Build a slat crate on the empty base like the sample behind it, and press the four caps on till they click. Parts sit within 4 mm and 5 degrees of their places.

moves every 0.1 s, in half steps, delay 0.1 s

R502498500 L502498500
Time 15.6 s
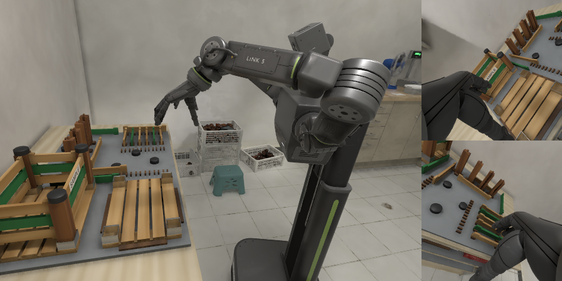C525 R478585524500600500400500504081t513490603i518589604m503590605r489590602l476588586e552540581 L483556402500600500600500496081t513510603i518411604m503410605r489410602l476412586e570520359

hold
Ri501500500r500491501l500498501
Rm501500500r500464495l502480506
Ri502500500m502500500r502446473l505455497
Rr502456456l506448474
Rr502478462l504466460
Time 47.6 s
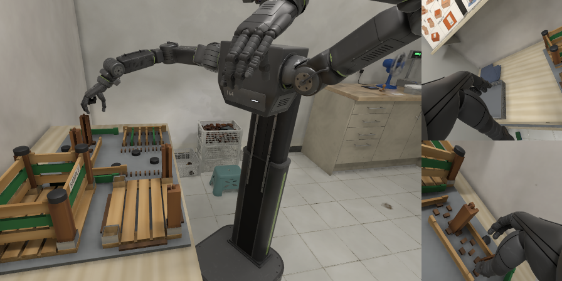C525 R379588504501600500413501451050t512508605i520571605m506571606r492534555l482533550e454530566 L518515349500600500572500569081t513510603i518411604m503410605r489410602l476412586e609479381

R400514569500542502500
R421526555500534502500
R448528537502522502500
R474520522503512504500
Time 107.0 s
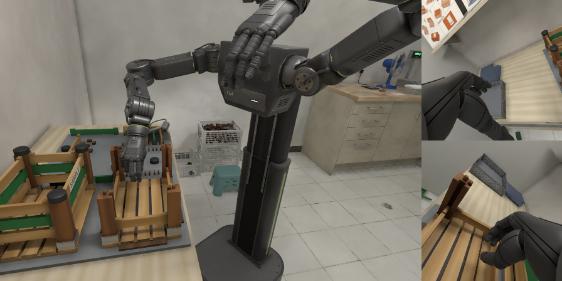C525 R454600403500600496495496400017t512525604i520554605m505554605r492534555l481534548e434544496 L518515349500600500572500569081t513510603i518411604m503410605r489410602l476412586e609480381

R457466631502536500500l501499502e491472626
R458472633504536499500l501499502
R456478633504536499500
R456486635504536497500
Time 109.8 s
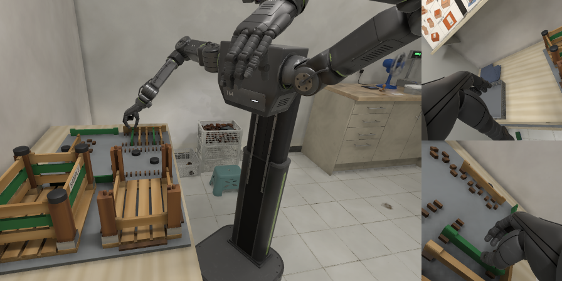C525 R408618536500600500403500476017t512525604i520554605m505554605r492534556l482533550e472524580 L518515349500600500572500569081t513510603i518411604m503410605r489410602l476412586e609480381

hold
hold
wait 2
R504498499
hold
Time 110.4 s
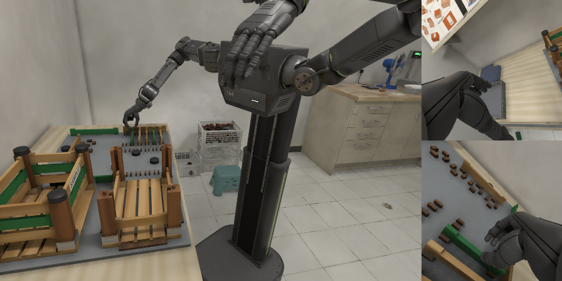C525 R409619536500600500403500476017t512525604i520554605m505554605r492534556l482533550e472524580 L518515349500600500572500569081t513510603i518411604m503410605r489410602l476412586e609479381

R504498499
hold
hold
R500512498
R497526496
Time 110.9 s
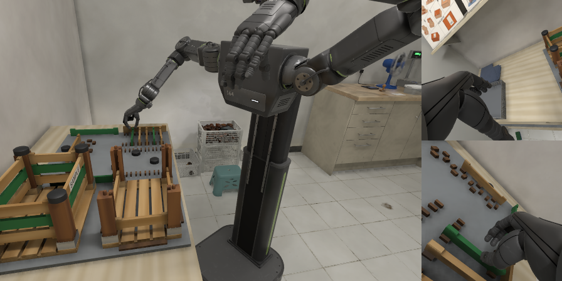C525 R409619536500600500403500476017t512525604i520554605m505554605r492534556l482533550e472524580 L518515349500600500572500569081t513510603i518411604m503410605r489410602l476412586e609479381

R497540496
R498544498t501503500i500497500m500498500
R500540500t501505500i500495500m500496500
R502532500m500496500
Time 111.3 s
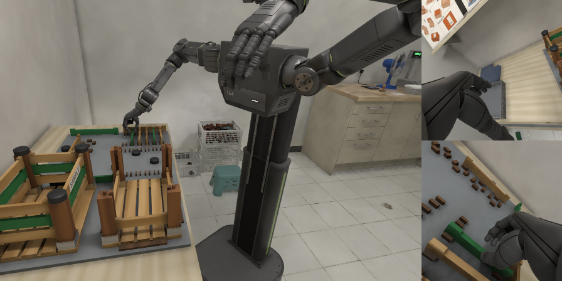C525 R408624535500600500403500476016t512525604i520553605m505554605r492534556l482533550e469528578 L518515349500600500572500569081t513510603i518411604m503410605r489410602l476412586e609479381

Rt500504500i500495500m500495500
R504508499t500504500i500495500m500495500
Rt500499500i500499500m500495500
R502500502m500497500
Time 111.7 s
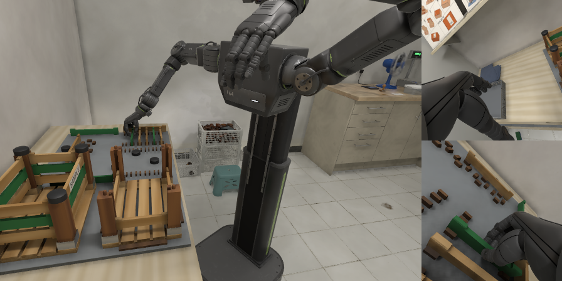C525 R408628535500600500403500476007t513529605i520548606m505549605r492534556l482533550e467530577 L518515349500600500572500569081t513510603i518411604m503410605r489410602l476412586e609480381

Rt500506498i499497499m500499499
Rt501513496i499494498m500498498r500500498l500501498
R502484500t501515495i499493497m500497497l501500498
R504456497t501513496m500495498r500500497
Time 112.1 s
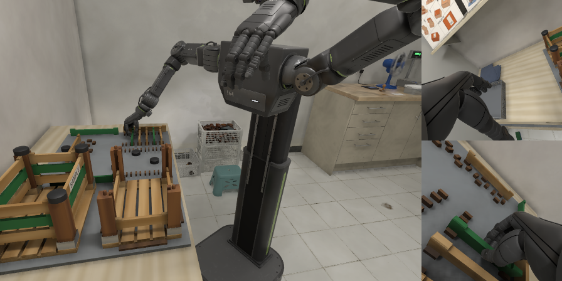C525 R408629535500600500403500476006t513529604i520547606m505548605r492534555l482533550e467530577 L518515349500600500572500569081t513510603i518411604m503410605r489410602l476412586e609479381

R510430480500496500500i499493497l501500498
R521414451500486500500r500500498
R531416420500478500500m499494497r500500498l500500498
R538426396500470500500
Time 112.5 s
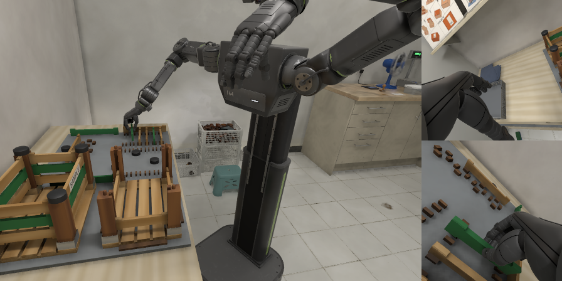C525 R409620532500600500404500474005t512530604i520547605m506548605r492534552l483533547e470525579 L518515349500600500572500569081t513510603i518411604m503410605r489410602l476412586e609479381

R542436383500466500500r500500498l500500498
R543442379500464500500
R545446379500464500500t502512496r500500498l500501498
R545446381500466500500e465514479
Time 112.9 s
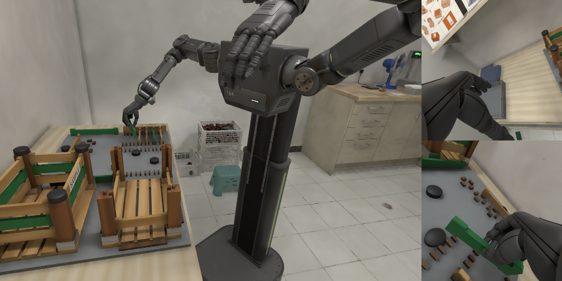C525 R415608514500600501410500456005t512530604i520547605m505548605r492534550l482533545e469522578 L518515349500600500572500569081t513510603i518411604m503410605r489410602l476412586e609479381

R547446378498466498500r500501498
R545444379498464498500
R545444379498464498500
R545444379500464500500
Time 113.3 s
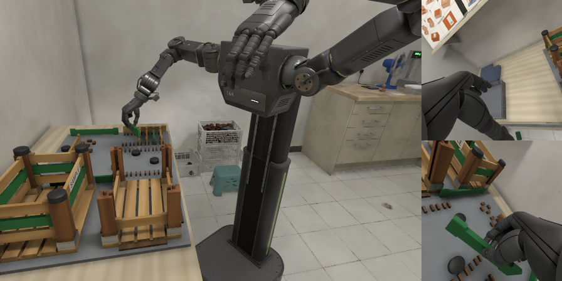C525 R423599493500600500420500439005t513530604i520547605m505548605r492534548l482534544e462525573 L518515349500600500572500569081t513510603i518411604m503410605r489410602l476412586e609480381

R547446378500466500500r499501499l500501499
R545446379500466500500
R545444379498464500500
R545444379498464500500
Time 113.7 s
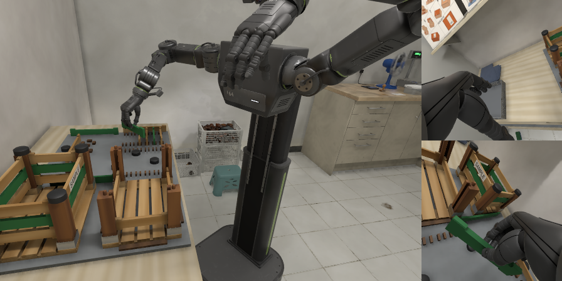C525 R430590473500600501434501424005t513530604i520547605m505548605r491535547l482535543e451528563 L518515349500600500572500569081t513510603i518411604m503410605r489410602l476412586e609480381

R545444379498464500500e435510399
R547446380500466498500e438502394
R545446379500466500500e444496383
R547450378500464500500e451494381
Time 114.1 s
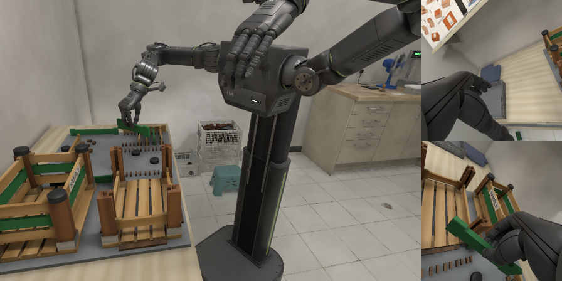C525 R437581452500600501452501413005t513530604i520547605m505548605r491535547l482535543e440530547 L518515349500600500572500569081t513510603i518411604m503410605r489410602l476412586e609480381

R546456374498464500500e460492373
R548464374498464500500
R548476372498462500500
R548484372498462500500
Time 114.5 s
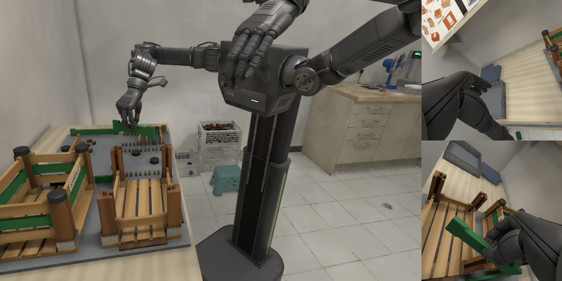C525 R444573431500600501471501404005t513530604i520547605m505548605r491535547l482535543e432529526 L518515349500600500572500569081t513510603i518411604m503410605r489410602l476412586e609480381

R549494370498462498500
R549504370498462498500
R547512370498464500500e518506370
R548518372498464500500
